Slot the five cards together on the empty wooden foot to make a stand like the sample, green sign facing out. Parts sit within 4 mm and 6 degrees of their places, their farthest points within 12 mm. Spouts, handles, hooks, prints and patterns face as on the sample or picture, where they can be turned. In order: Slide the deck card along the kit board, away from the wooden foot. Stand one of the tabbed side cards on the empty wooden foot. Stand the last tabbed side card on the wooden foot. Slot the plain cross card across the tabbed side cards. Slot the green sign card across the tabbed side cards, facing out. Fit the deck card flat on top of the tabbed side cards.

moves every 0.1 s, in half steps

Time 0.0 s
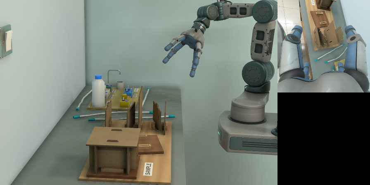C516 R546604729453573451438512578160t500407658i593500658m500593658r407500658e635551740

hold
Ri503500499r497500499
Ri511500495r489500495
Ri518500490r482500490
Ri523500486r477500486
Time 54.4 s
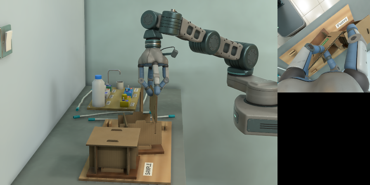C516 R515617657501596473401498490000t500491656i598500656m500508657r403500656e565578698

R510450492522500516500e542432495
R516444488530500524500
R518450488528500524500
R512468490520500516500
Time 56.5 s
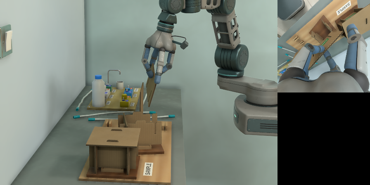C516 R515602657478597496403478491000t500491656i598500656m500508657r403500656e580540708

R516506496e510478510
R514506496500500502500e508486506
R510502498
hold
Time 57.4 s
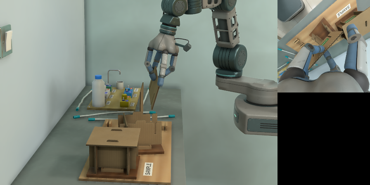C516 R517605656480598494403479491000t500491656i598500656m500508657r403500656e581537710

R486536504474496474500
R486548506472496472500
R488554508472496474500
R496546504480498480500
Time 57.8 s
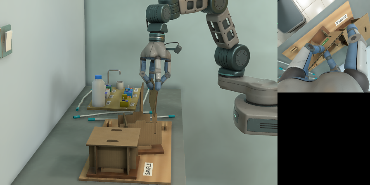C516 R515614656497597476401495491000t500491656i598500656m500508657r403500656e572541715

R500536502488498488500
R500520500
R500508502
hold
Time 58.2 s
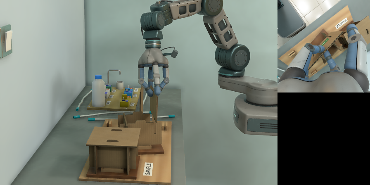C516 R515619657502596471400499490000t500491656i598500656m500508657r403500656e569542716

R500500500
hold
R500502500
R500508498500502502500
R500512498
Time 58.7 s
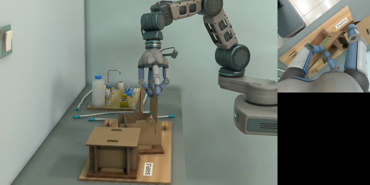C516 R515620656502596471400499491000t500491656i598500656m500508657r403500656e569542716

R500516500
R500522500498500502500
R502528500
R502532500
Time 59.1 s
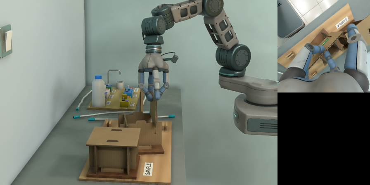C516 R515624656500595470400498491000t500491656i598500656m500508657r403500656e569543716

R502538502
R500540500m500466474
R500532500502500502500
R502524500500500504500
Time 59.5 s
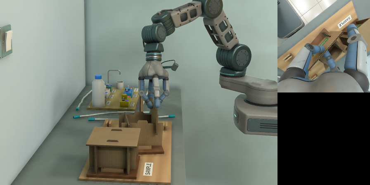C516 R515631656500596470400497491000t500491656i598500656m500508657r403500656e569544715

R504518500500500506500
R504514502500500506500
R504510500500500506500
R504508500500500506500
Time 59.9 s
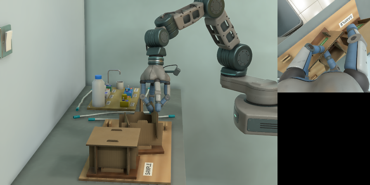C516 R516634656496595470401494491000t500491656i598500656m500508657r403500656e571544715

hold
hold
hold
R502504500500498504500
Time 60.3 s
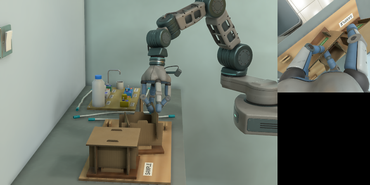C516 R516634656495595470401492491000t500491656i598500656m500508657r403500656e571544715

R504508498500498508500
R504512498500498510500t500520488m500466473
R504518496502498508500
R500524496502498502500
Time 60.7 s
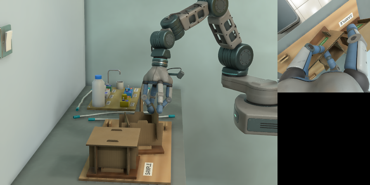C516 R516636656490595470402486489000t500491656i598500656m500509657r403500656e574543715

R494528500502500496500
R494530502502500494500
R496530500
R496534504
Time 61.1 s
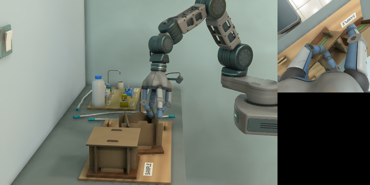C516 R516640656492595471401488489000t500491656i598500656m500508657r403500656e571545713

R496534504
R498528500
R500520498
R500512498
